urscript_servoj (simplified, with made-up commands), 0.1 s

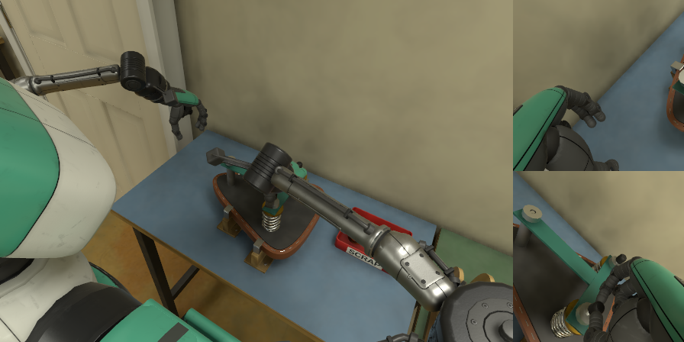R joints 121 55 -107 129 63 -67 72, 470 -107 983, 5 0 -100, 98 18 5, 4, tips 18 33 106, 19 59 108, 7 45 63, -10 42 56, -22 42 51. L joints 101 62 -84 112 70 -68 41, 543 194 998, 0 0 -100, -97 23 0, 50, tips 15 -14 124, 24 -79 126, 7 -79 125, -10 -40 66, -22 -39 60. Torso joints 226. Base. Camera 37 -315 1514, 63 37 -69, 53 -85 2
right: servoj([2.1117, 0.9557, -1.8747, 2.2586, 1.0965, -1.1642, 1.2523])
right: rq_move(244)
right: set_thumb([0.018, 0.033, 0.106])
right: set_index([0.019, 0.059, 0.108])
right: set_middle([0.007, 0.045, 0.063])
right: set_ring([-0.010, 0.042, 0.056])
right: set_little([-0.022, 0.042, 0.051])
left: servoj([1.7580, 1.0811, -1.4709, 1.9618, 1.2280, -1.1804, 0.7117])
left: rq_move(123)
left: set_thumb([0.015, -0.014, 0.124])
left: set_index([0.024, -0.079, 0.126])
left: set_middle([0.007, -0.079, 0.125])
left: set_ring([-0.010, -0.040, 0.066])
left: set_little([-0.022, -0.039, 0.060])
set_torso([0.226])
set_base([0.000, 0.000, 0.0000])

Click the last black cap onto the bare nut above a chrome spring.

right: servoj([2.1060, 0.9552, -1.8775, 2.2586, 1.0880, -1.1612, 1.2560])
right: rq_move(255)
right: set_thumb([0.019, 0.043, 0.101])
right: set_index([0.020, 0.048, 0.102])
left: rq_move(122)
left: set_index([0.024, -0.079, 0.125])
left: set_ring([-0.010, -0.040, 0.065])
left: set_little([-0.021, -0.039, 0.060])
